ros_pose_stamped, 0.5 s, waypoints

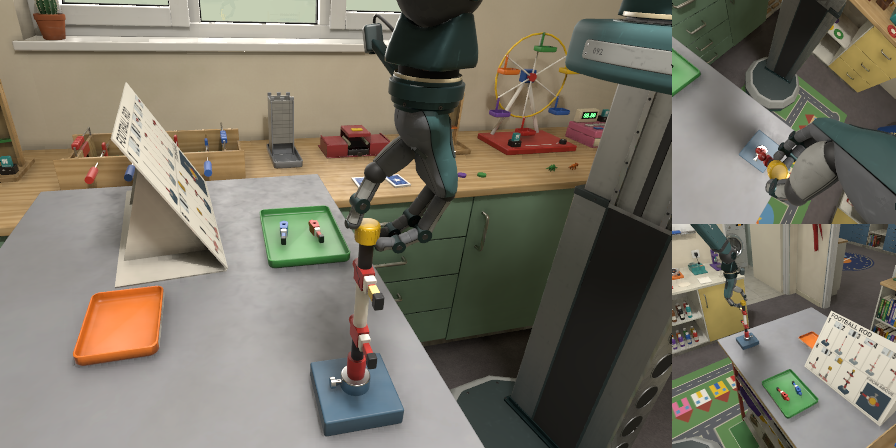R 592 99 1056, 58 -16 -80, -77 22 -60, 23, tips 14 26 124, 24 65 125, 6 64 125. Base. Camera 809 459 1282, -39 -79 -47, -91 42 4
pose: {position: {x: 0.5925, y: 0.0987, z: 1.0558}, orientation: {x: -0.573, y: 0.755, z: -0.253, w: 0.193}}
gripper: {position: 0.0234}
thumb: {thumb_x: 0.0143, thumb_y: 0.0260, thumb_z: 0.1242}
index: {index_x: 0.0243, index_y: 0.0652, index_z: 0.1251}
middle: {middle_x: 0.0060, middle_y: 0.0637, middle_z: 0.1246}
base: {forward: 0.0000, left: 0.0000, turn_left: 0.000}

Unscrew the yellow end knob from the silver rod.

pose: {position: {x: 0.5918, y: 0.0974, z: 1.0549}, orientation: {x: -0.669, y: 0.671, z: -0.226, w: 0.226}}
gripper: {position: 0.0308}
thumb: {thumb_x: 0.0142, thumb_y: 0.0216, thumb_z: 0.1242}
index: {index_x: 0.0242, index_y: 0.0702, index_z: 0.1251}
middle: {middle_x: 0.0060, middle_y: 0.0686, middle_z: 0.1243}
